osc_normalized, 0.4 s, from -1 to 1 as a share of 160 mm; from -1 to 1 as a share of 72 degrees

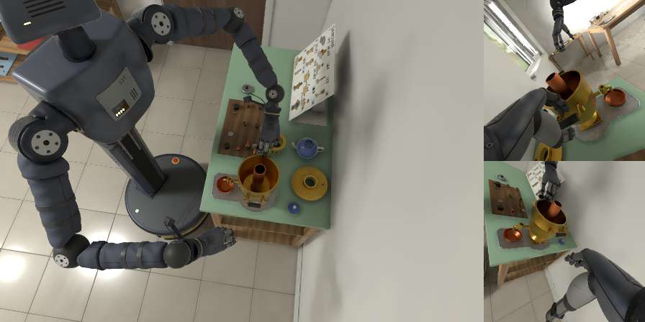R 520 -171 268, 0 0 -100, 46 89 0, 96, tips 15 -12 123, 21 106 124, 4 106 125, -13 107 122, -28 104 102. L 478 251 214, 6 -23 -97, -42 88 -23, 31, tips 15 -23 124, 24 -70 125, 7 -69 125, -10 -41 60, -22 -40 55. Base. Camera 675 -268 1313, -20 35 -92, 85 52 1

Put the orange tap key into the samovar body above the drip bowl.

[0.000, 0.000, 0.000, 0.000, 0.000, 0.000, -1.00, 0.000, 0.000, 0.000, 0.000, 0.000, 0.000, 0.000, 0.000, 0.000, 0.000, 0.000, 0.000, 0.000, 0.000, 0.000, 0.001, 0.000, 0.125, 0.000, 0.000, 0.000, 0.36, 0.000, 0.001, -0.006, 0.000, 0.000, 0.000, -0.006, -0.002, -0.001, 0.000, 0.006, 0.038, -0.002, 0.000, 0.013, 0.000, 0.000, 0.000]
